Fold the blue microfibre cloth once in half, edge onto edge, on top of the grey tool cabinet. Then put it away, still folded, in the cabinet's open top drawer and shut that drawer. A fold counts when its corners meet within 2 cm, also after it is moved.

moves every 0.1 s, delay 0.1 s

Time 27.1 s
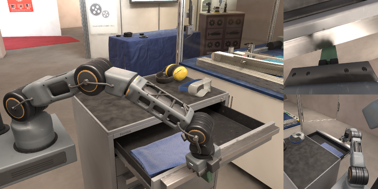C523 R549636398521597509583478552000e465557420

R476499539502499507500
R475499541504500508500
R475499541505499508500
R475499541504499508500
R475498540504499508500
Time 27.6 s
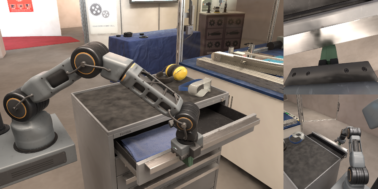C523 R537636418508599515584485552000e461547428

R475498539504499508500
R476499538504499508500
R476499538504499507500
R477499537503499507500
R478499534502500506500
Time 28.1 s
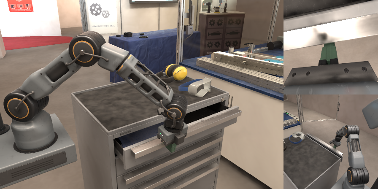C523 R524636438494598521585493553000e458540436

R481499529501500505500
R484499524500500504500
R488499519500500503500
R490500515500500502500
R492500512
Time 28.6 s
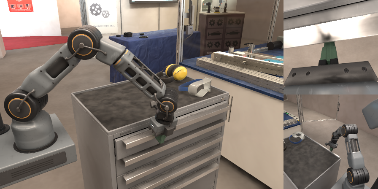C523 R516635451487597522585499553000e455536442

R495500509
R497500505
hold
hold
R504497494499500501510
R509493486499500500514
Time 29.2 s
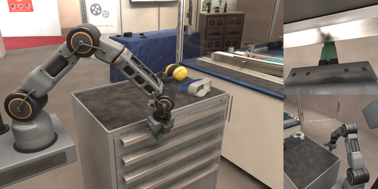C523 R514635454487597522585499553000e454535444

R514488477498500499500
R516484474497500498526
R516476475495500496500
R515469478493500495536
R512463482492500495500
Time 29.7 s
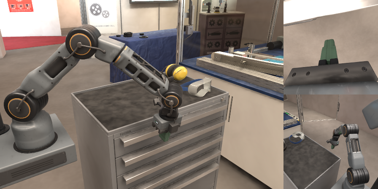C523 R521628444490598517585500553000e454535440

R510461485492499496540
R508459489493500496540
R506460492494500496540
R504465495495500496534
R502473497496500498500
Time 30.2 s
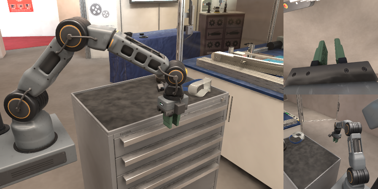C523 R526608436498600504585500553025e448529440

R501485499497500499500
hold
hold
hold
hold
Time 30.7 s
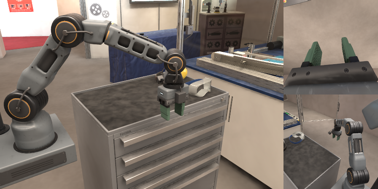C523 R526600436500600499585500553050e445526441

hold
hold
hold
hold
hold
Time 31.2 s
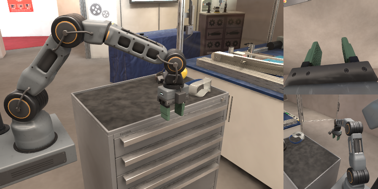C523 R526600436500600500585500553050e445527441

hold
hold
hold
hold
hold
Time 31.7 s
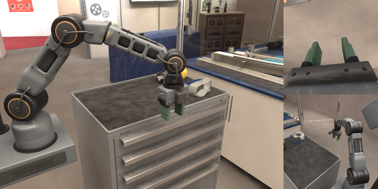C523 R526600436500600500585500553050e445527441

done
